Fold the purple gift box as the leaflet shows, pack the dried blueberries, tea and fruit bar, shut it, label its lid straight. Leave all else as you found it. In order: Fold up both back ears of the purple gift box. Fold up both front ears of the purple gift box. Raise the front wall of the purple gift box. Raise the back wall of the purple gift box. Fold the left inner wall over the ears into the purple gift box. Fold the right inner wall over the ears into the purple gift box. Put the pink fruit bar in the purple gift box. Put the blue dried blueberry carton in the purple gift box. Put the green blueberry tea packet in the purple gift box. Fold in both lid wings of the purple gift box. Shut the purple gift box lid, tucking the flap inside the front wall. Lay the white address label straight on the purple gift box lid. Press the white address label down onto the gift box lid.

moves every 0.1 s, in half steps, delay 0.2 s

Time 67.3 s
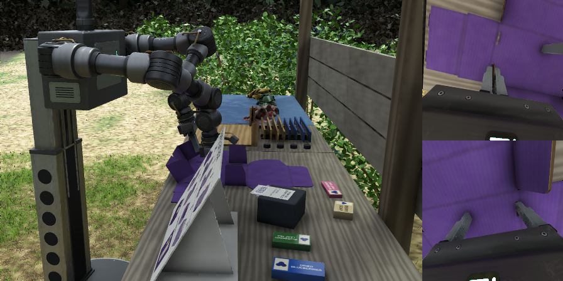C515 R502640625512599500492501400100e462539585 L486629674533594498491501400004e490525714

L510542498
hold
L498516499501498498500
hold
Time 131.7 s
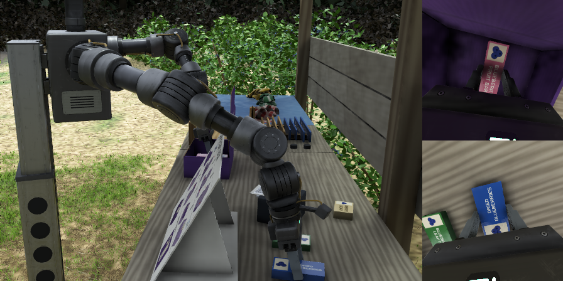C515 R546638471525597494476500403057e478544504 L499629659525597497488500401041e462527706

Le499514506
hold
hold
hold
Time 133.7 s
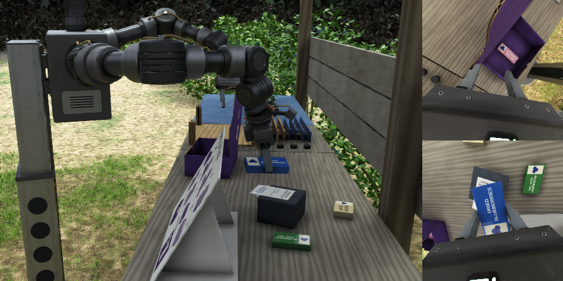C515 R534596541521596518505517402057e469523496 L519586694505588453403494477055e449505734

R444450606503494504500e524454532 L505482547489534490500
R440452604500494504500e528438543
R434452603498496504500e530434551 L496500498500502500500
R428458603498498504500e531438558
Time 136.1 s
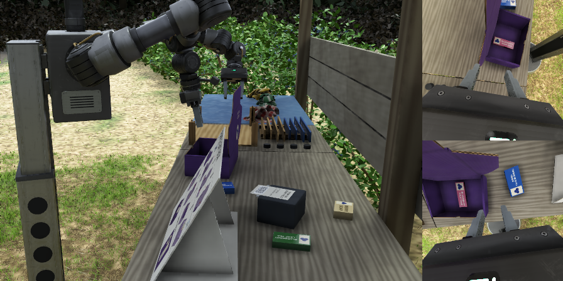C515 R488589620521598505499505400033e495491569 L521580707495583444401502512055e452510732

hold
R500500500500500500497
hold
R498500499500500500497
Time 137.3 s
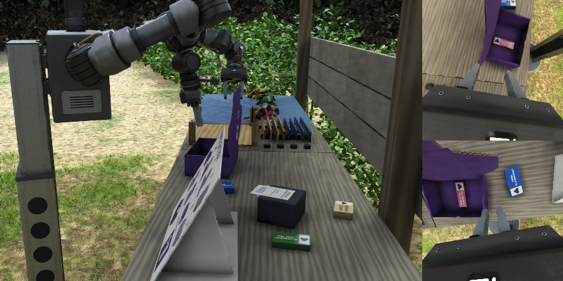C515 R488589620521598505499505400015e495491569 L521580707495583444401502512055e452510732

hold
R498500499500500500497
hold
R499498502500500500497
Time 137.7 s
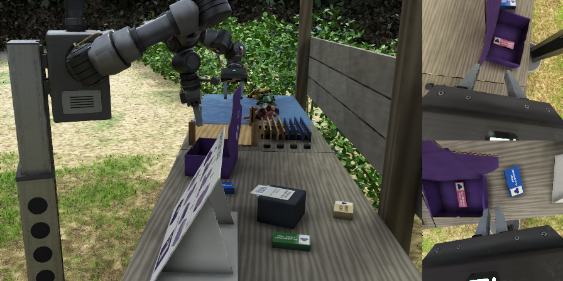C515 R488589620521598505499505400009e495491569 L521580707495583444401502512055e452510732

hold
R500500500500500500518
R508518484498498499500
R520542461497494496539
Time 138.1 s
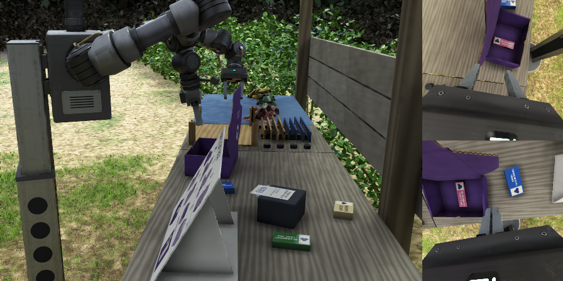C515 R488588620521598505499505400002e495491569 L521580707495583444401502512055e452510732

R527558446497492496500
R529562443497492496534
R529560443497492496500
R527558446498492495526
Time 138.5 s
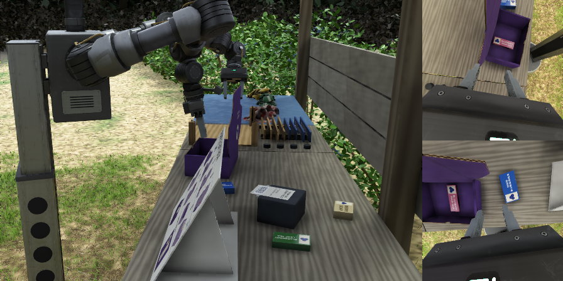C515 R492598612522597504504503400048e498498564 L521580707495583444401502512055e452510732

R526558448498492495500e505550451
R523556449496492496500e503548450
R518538464497494496500e500536464
R508516484
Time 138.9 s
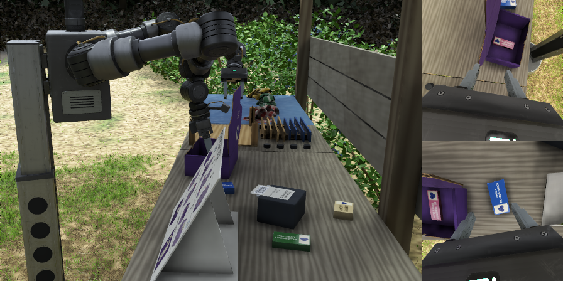C515 R497609602525597504509501400081e500510552 L521580707495583444401502512055e452510732

hold
hold
hold
hold
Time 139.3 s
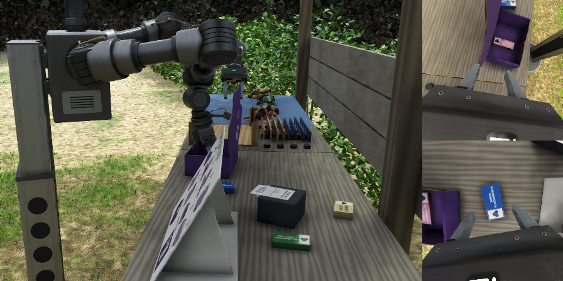C515 R499614597526597503512500401081e500515547 L521580707495583444401502512055e452510732

R504538500
R506576501500502500500
R508590502
R508582502
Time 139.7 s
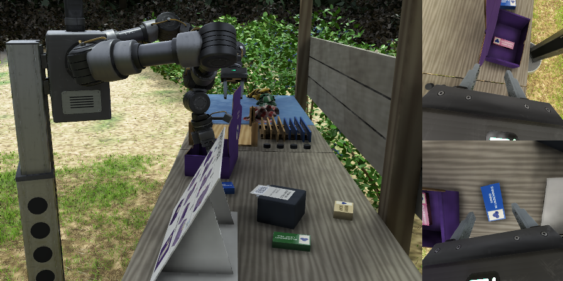C515 R500617597526596503512500401081e501517548 L521580707495583444401502512055e452510732

R508570502e503554504
R507552499e501536503
R504528500e502518501
Re502508496
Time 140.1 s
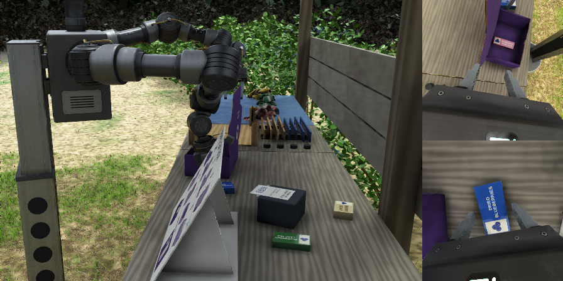C515 R502636597526597502511500401081e502532549 L521580707495583444401502512055e452510732

hold
hold
R500500500500500500497
hold
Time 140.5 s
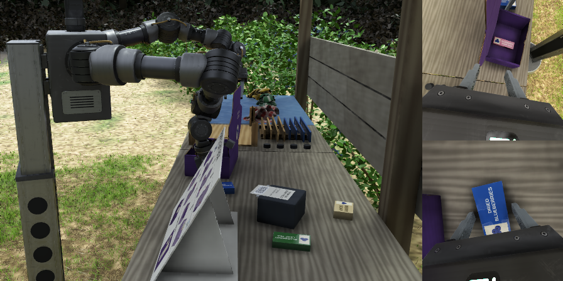C515 R502638597526596503511500401081e502535549 L521580707495583444401502512055e452510732

hold
R500498500500500500497
hold
R500500500500500500497
hold
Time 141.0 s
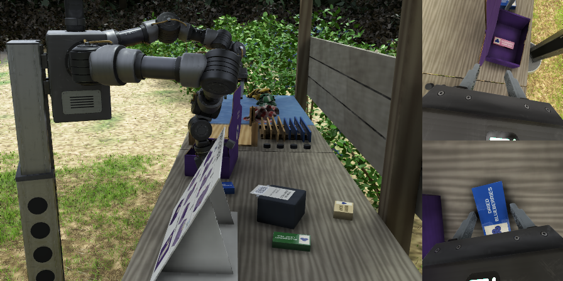C515 R502638597526597503511500401075e502535549 L521580707495583444401502512055e452510732

R500500500500500500497
hold
R500498500500500500497
hold
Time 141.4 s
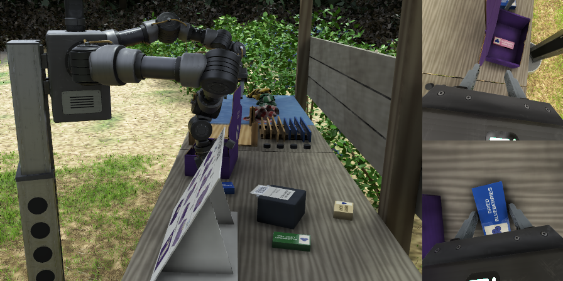C515 R502638597526597503511500401069e502535549 L521580707495583444401502512055e452510732

R498500499500500500497
hold
R500500500500500500497
hold
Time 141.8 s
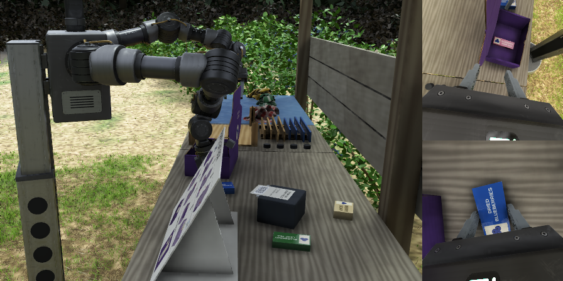C515 R502638597526597503511500401063e502535549 L521580707495583444401502512055e452510732

R500500500500500500497
hold
R500500500500500500497
hold
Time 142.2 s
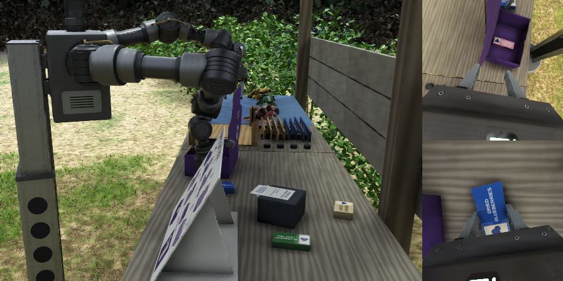C515 R502638597526597503511500401058e502535549 L521580707495583444401502512055e452510732

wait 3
R498500499500500500497
R498494499
R497466501
R491436504500502500500
R463426515498508504500
R436430528497516505500
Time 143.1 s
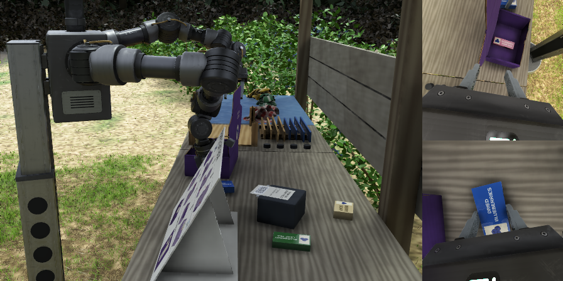C515 R502636597526597503511500401057e502533549 L521580707495583444401502512055e452510732

R438434552497522505500e505434606
R453436575498526504500e499432618
R472438591501526503500e489438611
R484442597506524501500e482442594
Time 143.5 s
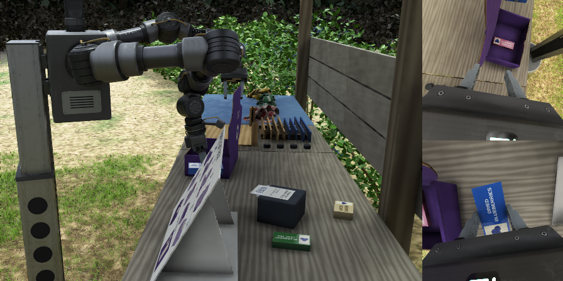C515 R493622601524597500503499400057e503520562 L521580707495583444401502512055e452510732

R494444600510522498500
R500454601509520496500
R518488597503512495500
R534524587497502496500
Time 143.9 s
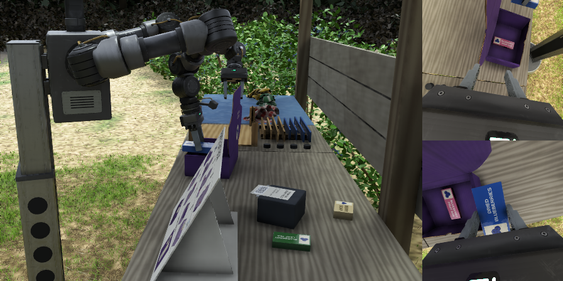C515 R488608624523597499483503402057e500507583 L521580707495583444401502512055e452510732

R537546564494496499500
R531548540492494498500
R518530518
R504510504498498499500
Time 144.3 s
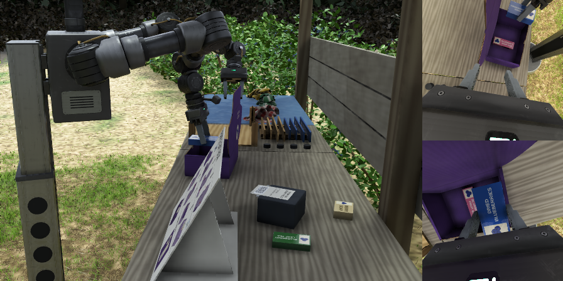C515 R494610642525597497478502402057e497511598 L521580708495583444401502512055e452510732

R499500497500498500500
hold
hold
R502500501
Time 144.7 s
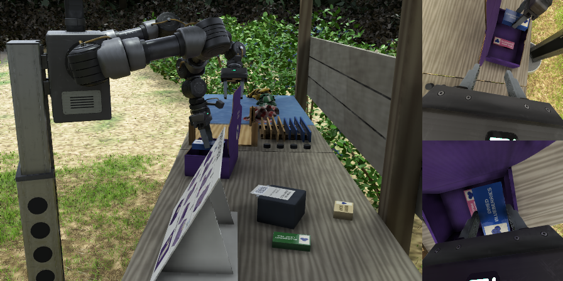C515 R496614645525597495480500402057e497514602 L521580707495583444401502512055e452510732

hold
R503520499
R508558497
R513584497e505564512
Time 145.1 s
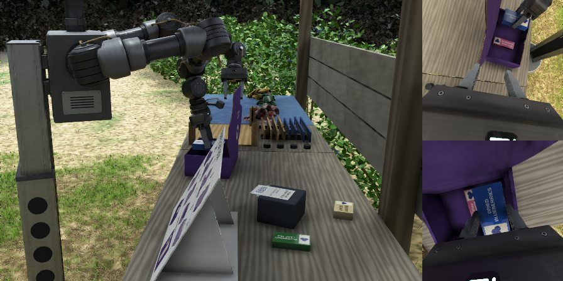C515 R496614645525597495481500402057e497514602 L521580707495583444401502512055e452510732

R513586500e503564513
R509572500e502552505
R503554499
R498534499501500498507
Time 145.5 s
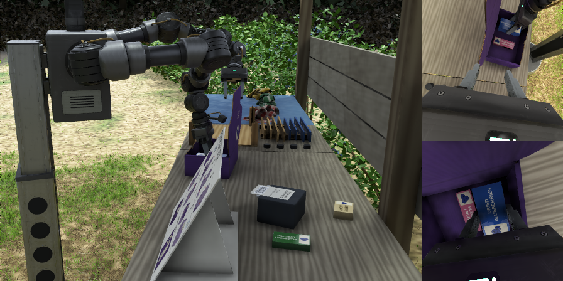C515 R498627644525597495480500402057e498526603 L521580707495583444401502512055e452509732

hold
hold
hold
hold
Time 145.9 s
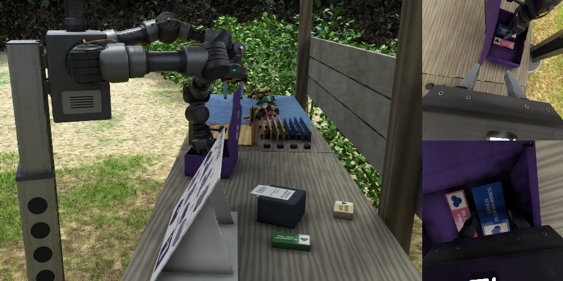C515 R499638644526596495480500402064e498532604 L521580707495583444401502512055e452510732

hold
R498460499
R496416500
R488390501
R481388497499500502500e492412489
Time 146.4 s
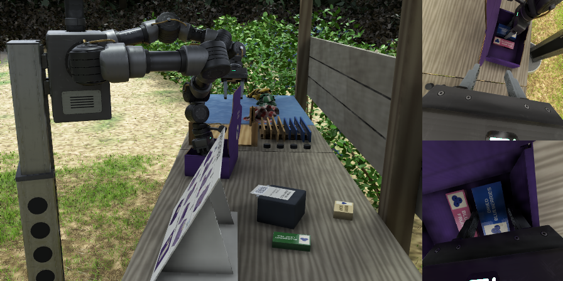C515 R499635644526597495480500402064e498530604 L521580707495583444401502512055e452510732

R477392470e488398474
R475402438496502503503e485388454
R477410412496504504500e488400431
R483414402496506504504
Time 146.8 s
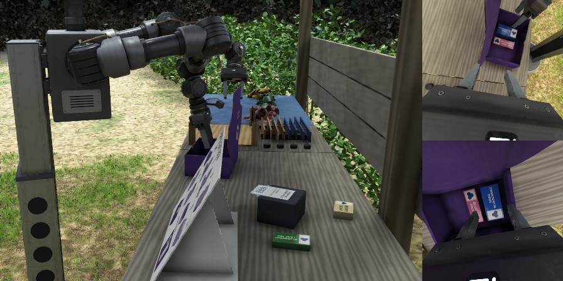C515 R495611642526597495481500402064e497510600 L521580707495583444401502512055e452510732

R493422394497506505500
R507432389497506505500
R524446387497506505500
R540458386499506506503e482480359
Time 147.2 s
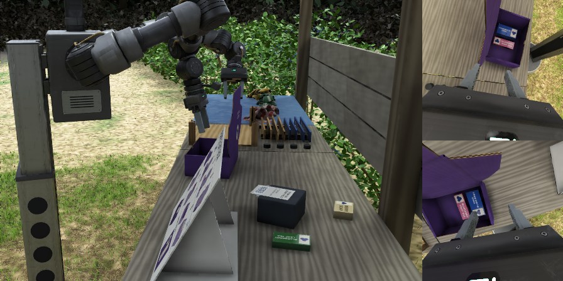C515 R492593622523597493477498403068e495492581 L521580707495583444401502512055e452510732

R553476386499506506500e481500360
R565488389500506504500e479516368
R569500394501504503500e478528384
R574508394501502503503e475534393
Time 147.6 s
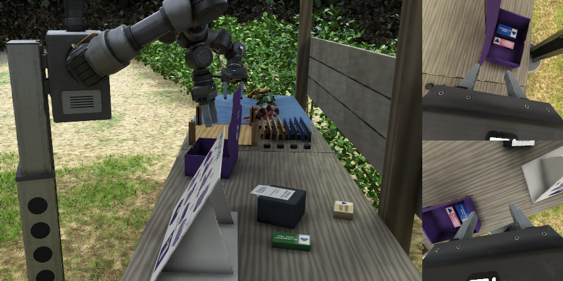C515 R499584598519598491473497404071e491488551 L521580707495583444401502512055e452510732

R574516398500502500500
R574520398501502498500
R574526398
R572532397e479540440
